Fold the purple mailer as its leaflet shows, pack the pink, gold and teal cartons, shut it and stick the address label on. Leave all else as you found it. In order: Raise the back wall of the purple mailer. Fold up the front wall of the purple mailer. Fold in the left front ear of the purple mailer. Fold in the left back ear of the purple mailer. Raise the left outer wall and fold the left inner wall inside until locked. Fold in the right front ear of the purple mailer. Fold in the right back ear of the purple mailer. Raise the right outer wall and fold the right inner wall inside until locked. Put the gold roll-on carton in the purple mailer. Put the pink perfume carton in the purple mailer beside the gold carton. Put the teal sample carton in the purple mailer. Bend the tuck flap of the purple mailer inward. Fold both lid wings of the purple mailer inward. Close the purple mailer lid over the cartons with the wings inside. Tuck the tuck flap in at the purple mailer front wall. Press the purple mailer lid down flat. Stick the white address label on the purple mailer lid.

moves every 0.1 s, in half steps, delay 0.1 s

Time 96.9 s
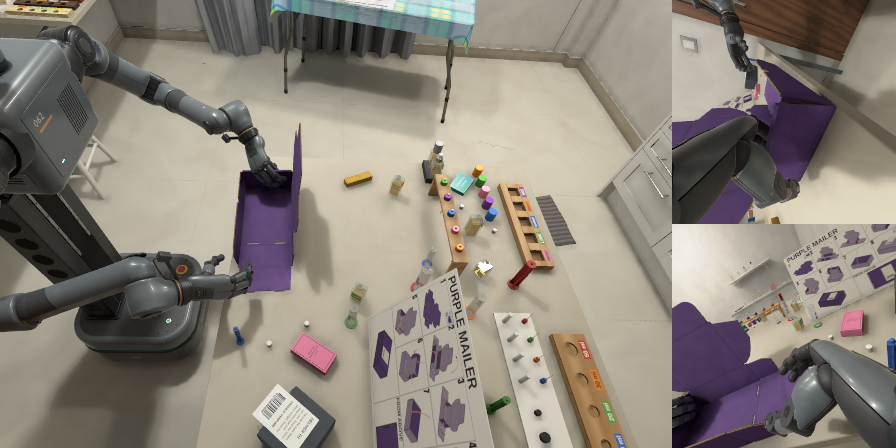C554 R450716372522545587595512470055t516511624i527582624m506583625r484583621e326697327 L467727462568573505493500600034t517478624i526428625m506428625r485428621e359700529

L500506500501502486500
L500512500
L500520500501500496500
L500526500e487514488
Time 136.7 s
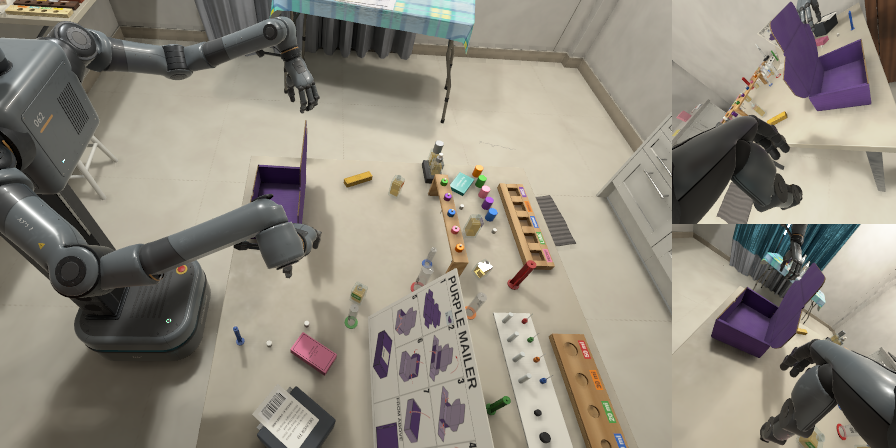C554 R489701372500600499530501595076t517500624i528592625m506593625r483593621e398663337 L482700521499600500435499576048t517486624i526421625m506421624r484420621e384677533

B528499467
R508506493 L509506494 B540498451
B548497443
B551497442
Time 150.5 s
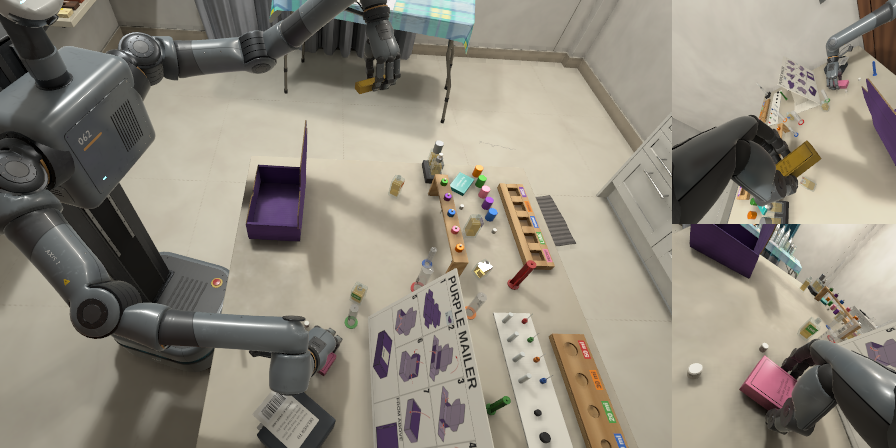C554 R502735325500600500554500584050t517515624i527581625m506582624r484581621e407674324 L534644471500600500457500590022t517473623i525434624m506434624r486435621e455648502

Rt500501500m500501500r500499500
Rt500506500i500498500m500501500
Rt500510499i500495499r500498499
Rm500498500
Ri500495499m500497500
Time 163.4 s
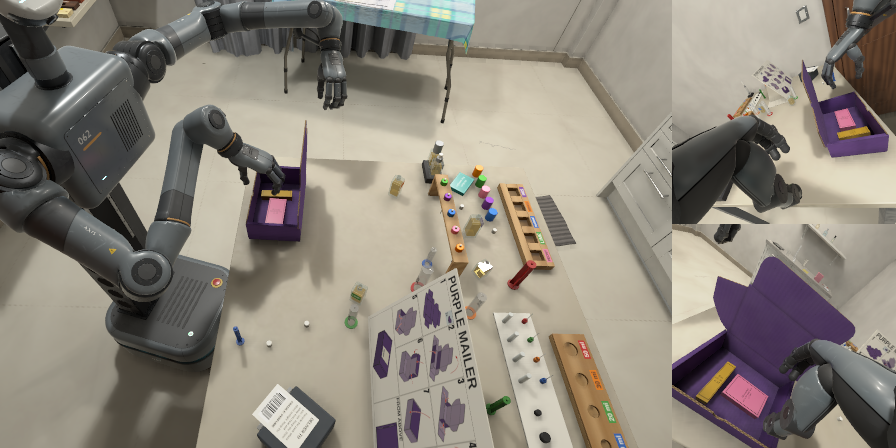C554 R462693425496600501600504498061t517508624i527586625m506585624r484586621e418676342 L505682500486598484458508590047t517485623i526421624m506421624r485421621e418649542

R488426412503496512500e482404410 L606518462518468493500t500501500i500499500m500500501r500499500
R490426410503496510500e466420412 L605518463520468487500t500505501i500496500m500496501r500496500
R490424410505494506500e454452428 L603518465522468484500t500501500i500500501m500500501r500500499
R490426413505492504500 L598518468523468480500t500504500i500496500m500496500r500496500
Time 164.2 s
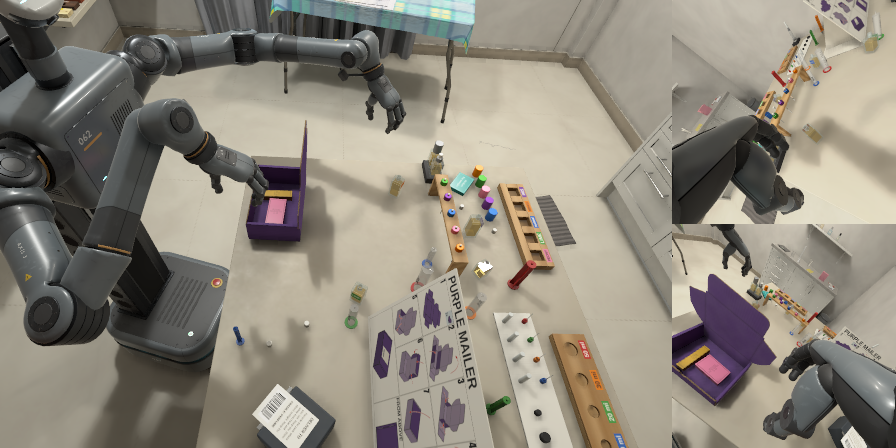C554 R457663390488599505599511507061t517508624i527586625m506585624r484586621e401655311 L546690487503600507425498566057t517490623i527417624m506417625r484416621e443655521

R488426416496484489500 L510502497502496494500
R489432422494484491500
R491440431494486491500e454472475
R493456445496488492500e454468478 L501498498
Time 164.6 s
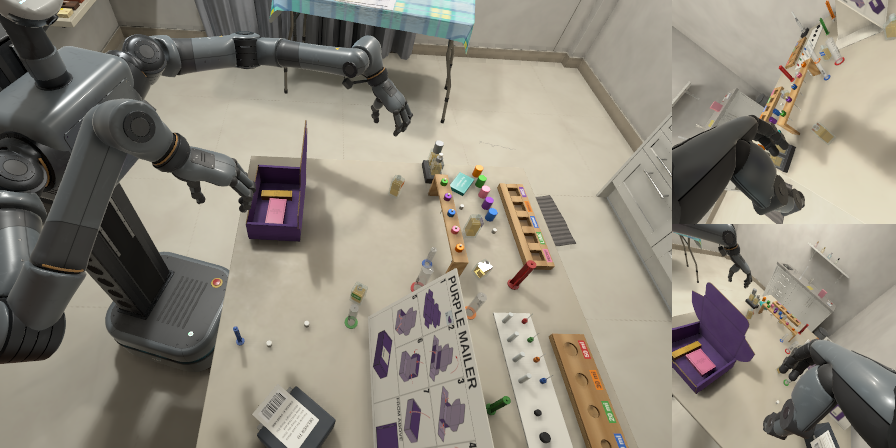C554 R455645369496600503598504520061t517508624i527586625m506585624r484586621e390651304 L551691486508599511421500561061t517492623i527415624m506414624r484414621e444656519

R496468462496492495500e466476485
R498482479497496498500e485488494
Re498498499
R500500500
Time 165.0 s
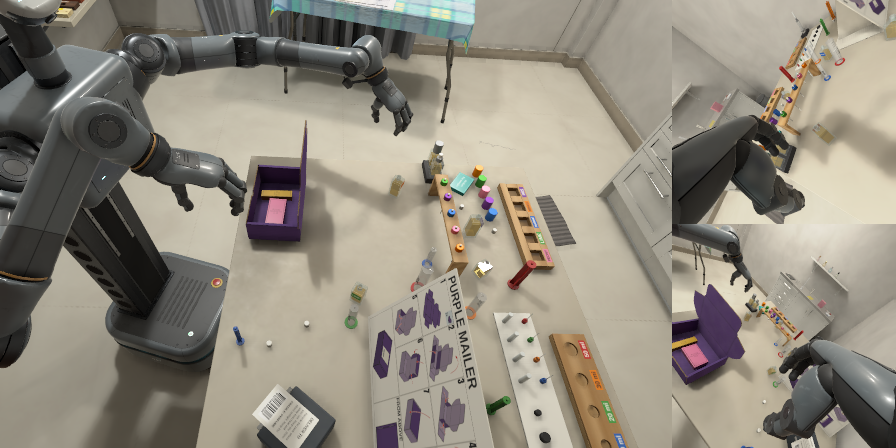C554 R454638360500600500596500527061t517508624i527586625m506585624r484586621e383646301 L551690486508599511421500561061t517492623i527415624m506414624r484414621e444655519

hold
hold
hold
hold
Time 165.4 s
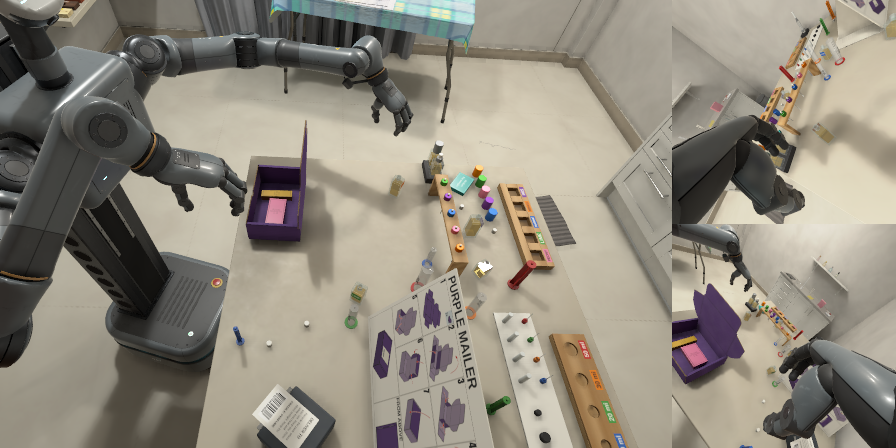C554 R454638360500600500596500527061t517508624i527586625m506585624r484586621e383646301 L551690486508599511421500561061t517492623i527415624m506414624r484414621e444656519

R499502502
hold
hold
hold
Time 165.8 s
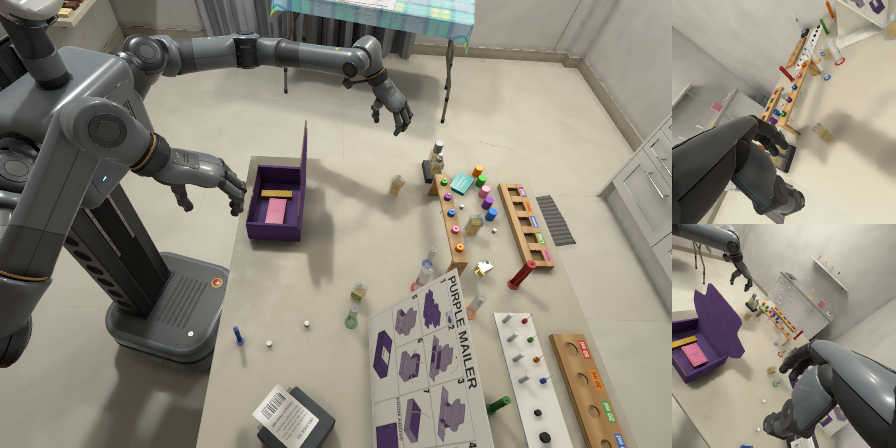C554 R454638360500600500596500527061t517508624i527586625m506585624r484586621e383647301 L551690486508599511421500561061t517492623i527415624m506414624r484414621e444656519

B503500500
B512500500
B523500500
B535500499
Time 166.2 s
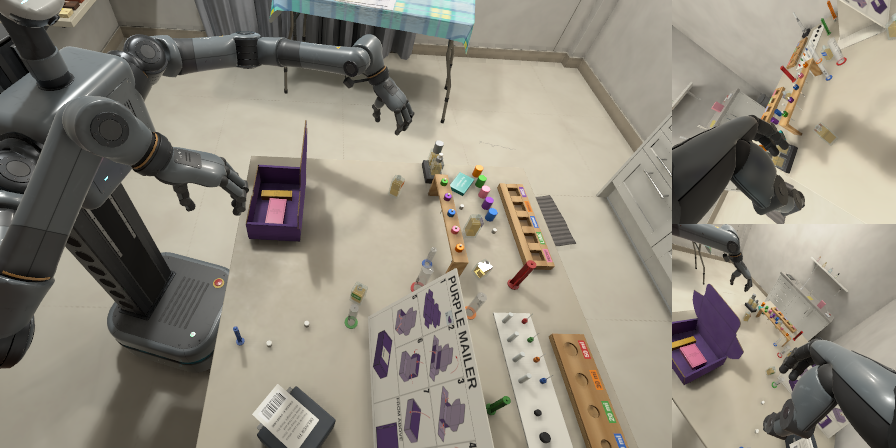C554 R455638360500600500596500527061t517508624i527586625m506585624r484586621e385647300 L552690486509599511420501560061t517492623i527415624m506414624r484414621e446656519

B545500497
B553499496
B558499497
B561499498
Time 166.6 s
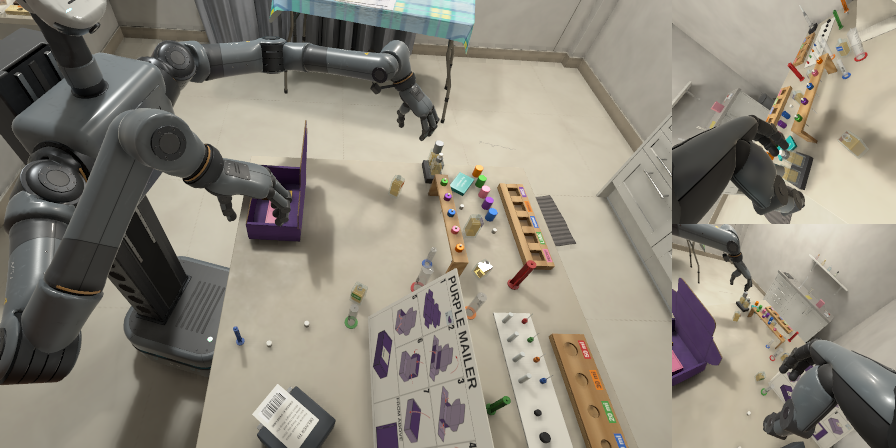C554 R473638356500600500596500527061t517508624i527586625m506585624r484586621e403647296 L571690482508599511420500560061t517492623i527415624m506414624r484414621e463656515

B562500501
B561500501
B558500501
B552500500
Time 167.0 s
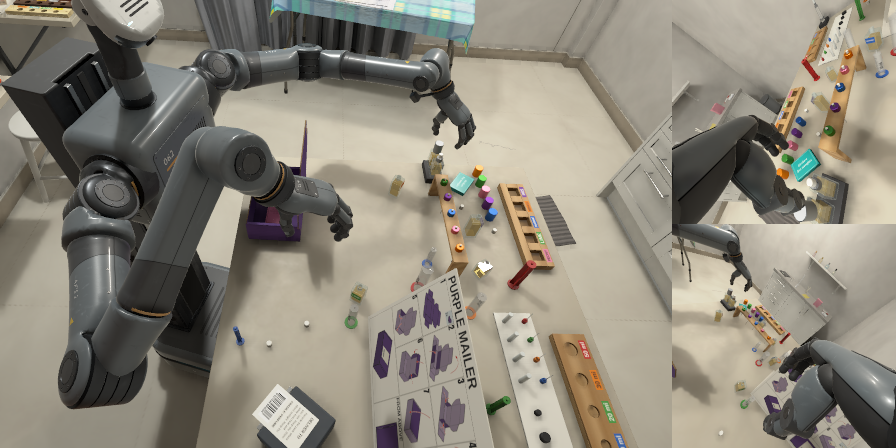C554 R503638348500600500596500527061t517508624i527586625m506585624r484586621e429647289 L600691474508599511420500560061t517492623i527415624m506414624r484414621e489656508

B544500500
B535500500
B524500500
B512500500
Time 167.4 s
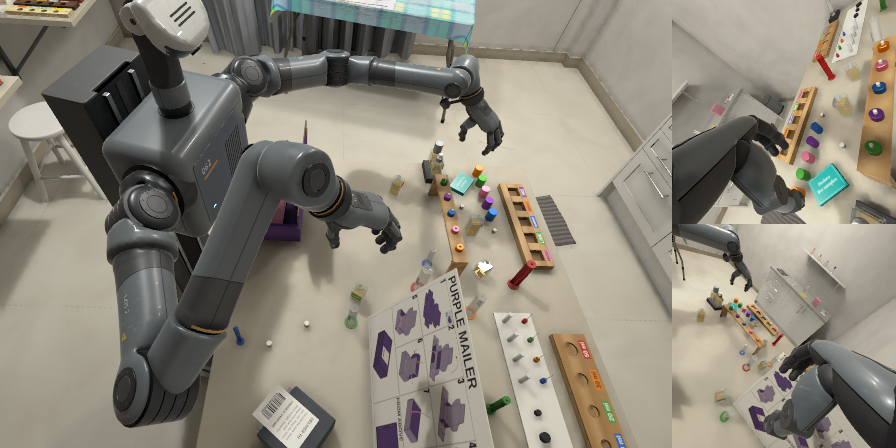C554 R519639344499600500596501527061t517508624i527586625m506585624r484586621e448647284 L616691470508599511420500560061t517492623i527415624m506414624r484414621e508656503

hold
hold
hold
hold
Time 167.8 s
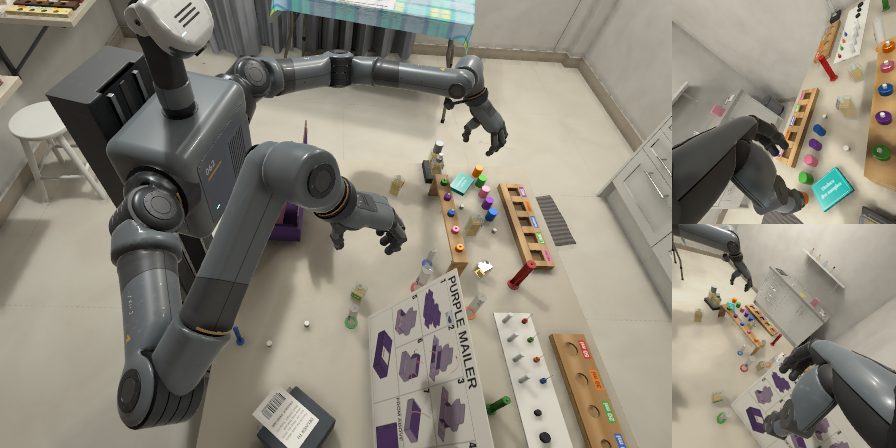C554 R521638343500600500596500527061t517508624i527586625m506585624r484586621e450647284 L619690468508599511421500561061t517492623i527415624m506414624r484414621e512656502

hold
hold
hold
hold
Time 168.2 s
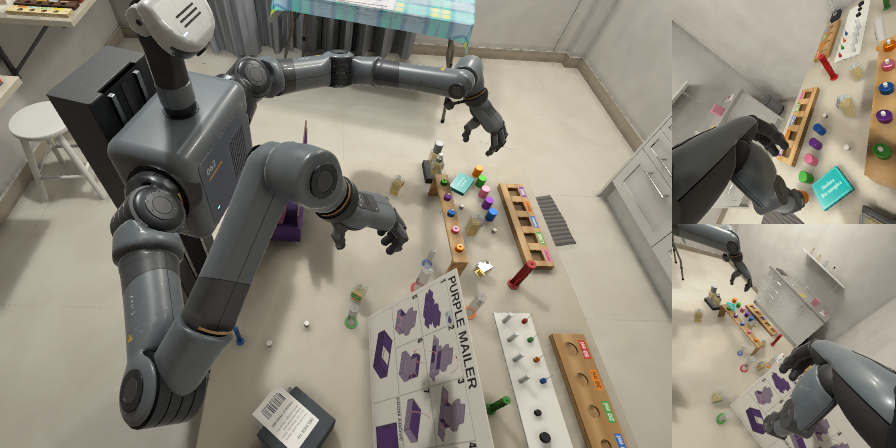C554 R521638343500600500596500527061t517508624i527586625m506585624r484586621e451647284 L619691469508599511420500561061t517492623i527415624m506414624r484414621e511656502

hold
L500502500
L501516498
L501532498
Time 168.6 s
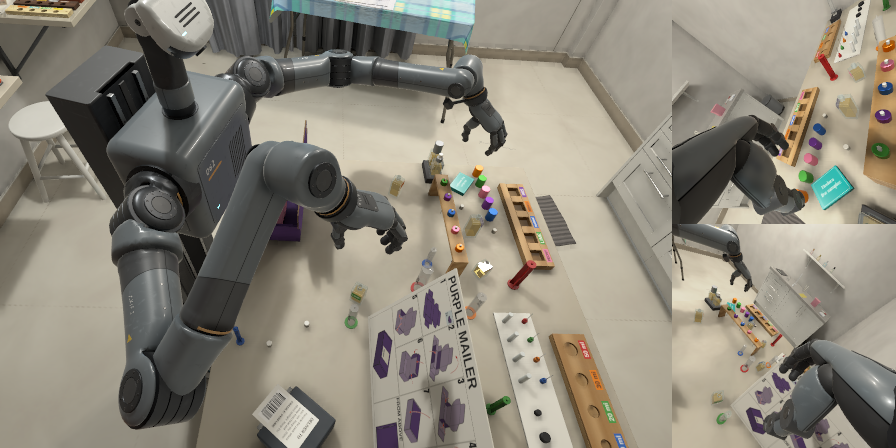C554 R521638343500600500596500527061t517508624i527586625m506585624r484586621e451647284 L618691469508599511420500560061t517492623i527415624m506414624r484414621e511656503

L501556498
L501572498
L502564497
L501544498
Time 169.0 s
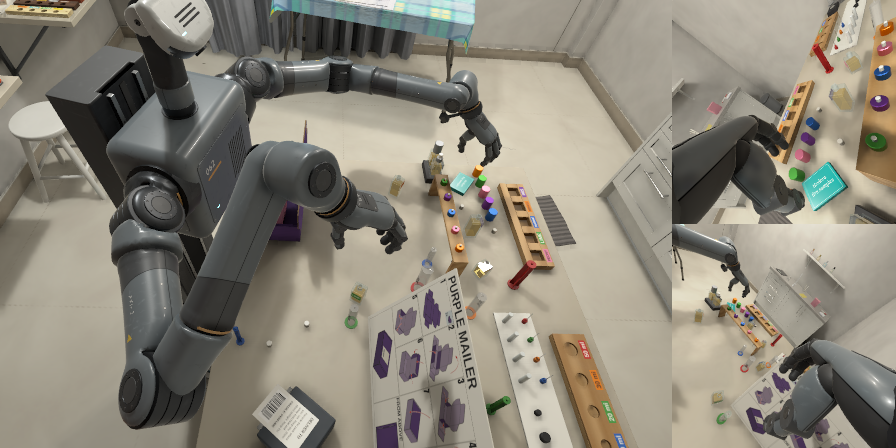C554 R521638343500600500596500527061t517508624i527586625m506585624r484586621e451647284 L619703469508599511420500560061t517492623i527415624m506414624r484414621e511660502

L501522498
hold
hold
hold
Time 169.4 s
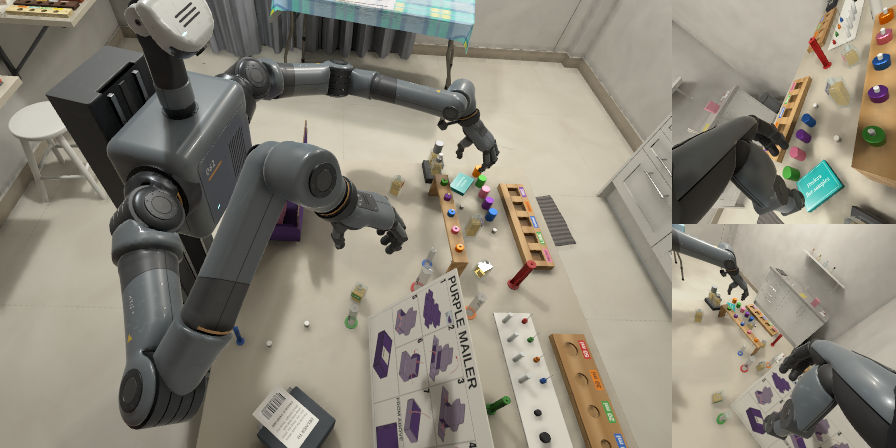C554 R521638343500600500596500527061t517508624i527586625m506585624r484586621e451647284 L619707468508599511420500560061t517492623i527415624m506414624r484414621e511663501

L498510499
L497524498t500501500i500499500
L496544495
L496556492500498500500
L495560494
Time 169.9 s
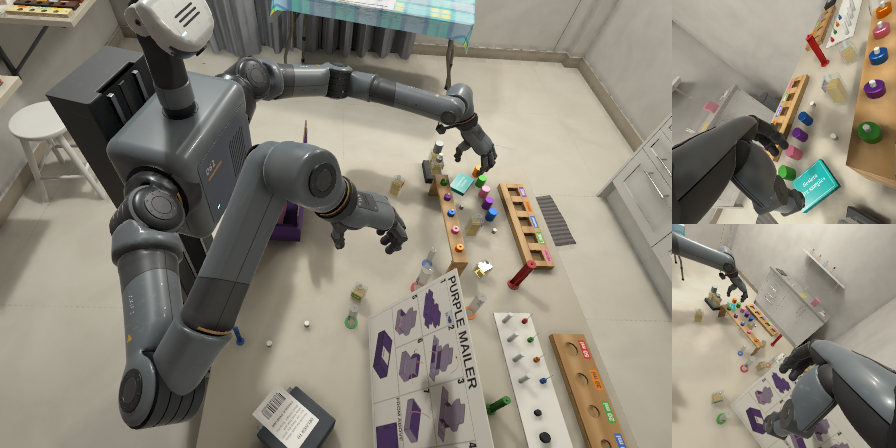C554 R521638343500600500596500527061t517508624i527586625m506585624r484586621e451647284 L619712468508599511420500560062t517493624i527414624m506414624r484414621e510665500

L498558496501498498500
L498554499
L498546499
L500540500
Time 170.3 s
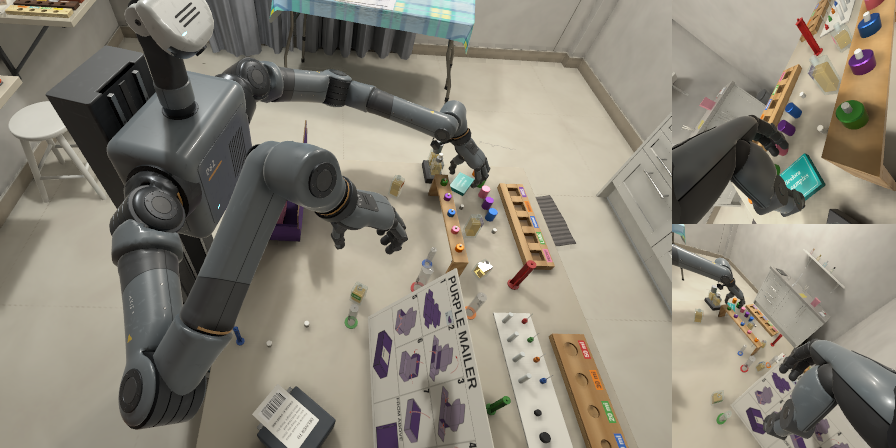C554 R521638343500600500596500527061t517508624i527586625m506585624r484586621e451647284 L618723467508599511420500559062t517493624i527414624m506414624r484414621e509670498

L500532500
L500524500
L499520502
L499514502
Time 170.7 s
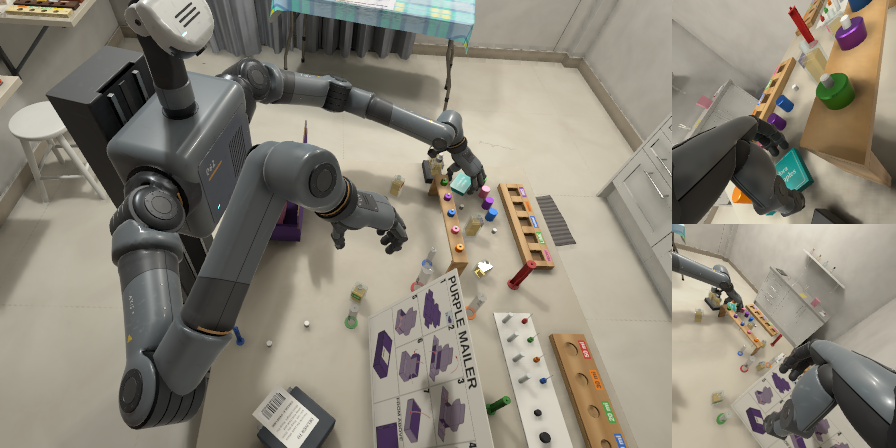C554 R521638343500600500596500527061t517508624i527586625m506585624r484586621e451647284 L618732467509599511419500559062t517493624i527414624m506414624r484414621e509673496

L500510500
hold
hold
Li500499501
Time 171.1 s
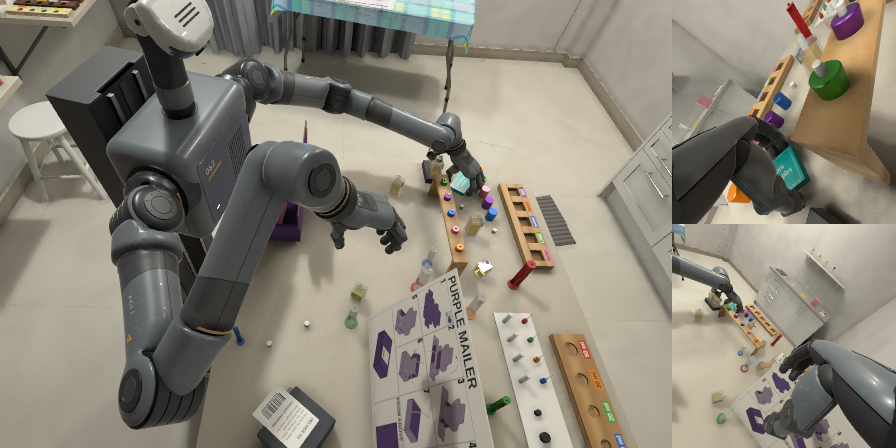C554 R521638343500600500596500527061t517508624i527586625m506585624r484586621e451647284 L618734467509599511419501559062t517493624i527415625m506414624r484414621e509673495

hold
Lt500497500i500502500m500503500r500503500
Lt500496500m500501500
Lt500492500i500505500m500502500
Lt500492500i500506500m500502500
Lt500495500r500504500
Lt500494500i500506500m500503500r501506500
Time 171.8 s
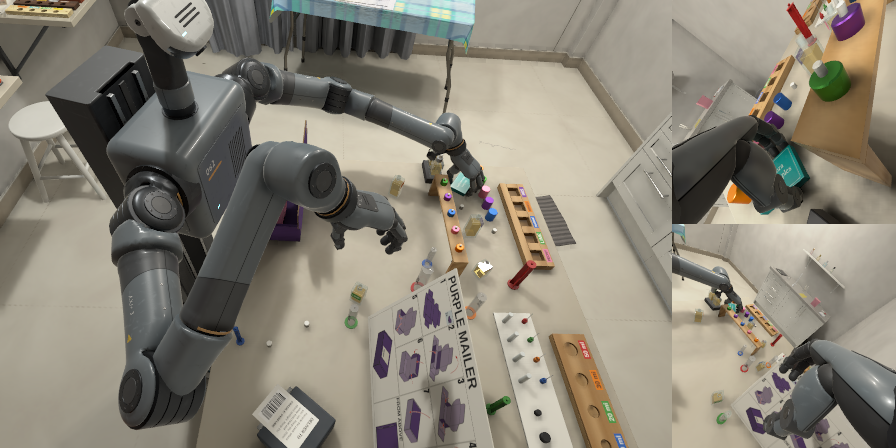C554 R521638343500600500596500527061t517508624i527586625m506585624r484586621e451647284 L618734467509599511419501559054t517487624i527417625m506416624r484416621e509673495

hold
L499502502t501494500i499507500m500503500r500505500
Lt501493499m500503500r500501500
hold
hold
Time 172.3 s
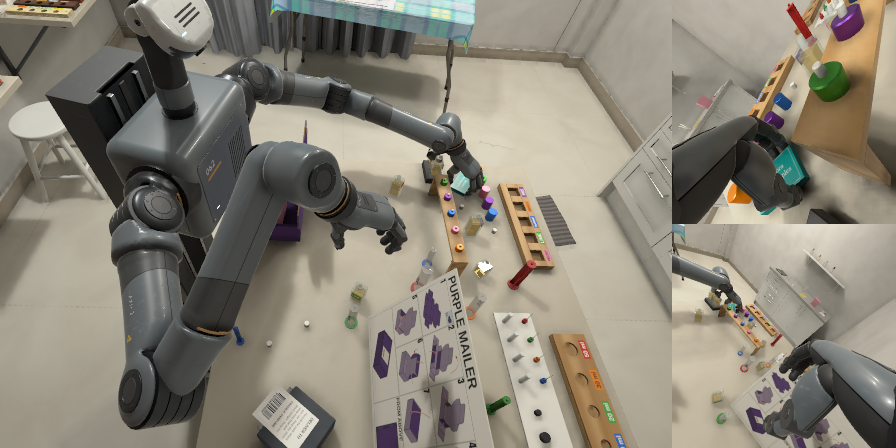C554 R521638343500600500596500527061t517508624i527586625m506585624r484586621e451647284 L618734467509599511419501559051t517486624i527418625m506418624r485422621e509673496

hold
L500494500
L500484500
L500466500
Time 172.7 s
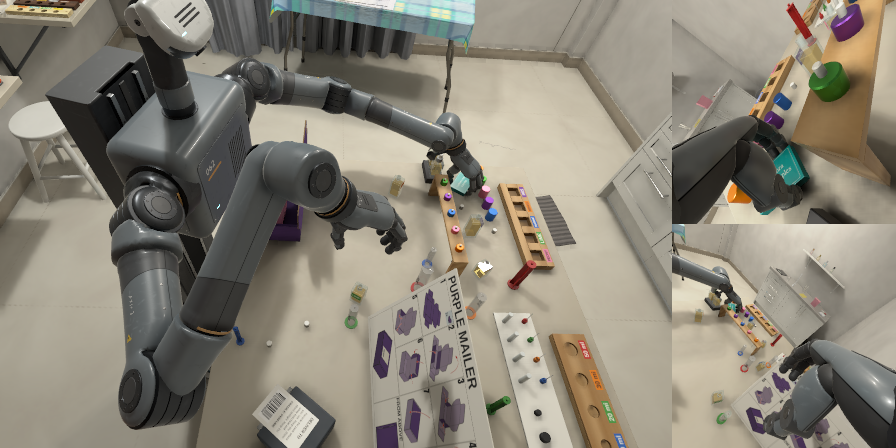C554 R521638343500600500596500527061t517508624i527586625m506585624r484586621e451647284 L618734467509599511419501559051t517486623i527419625m506418625r485421621e509673496

L500448500e500476517
L500426500
L500410500
L500400500
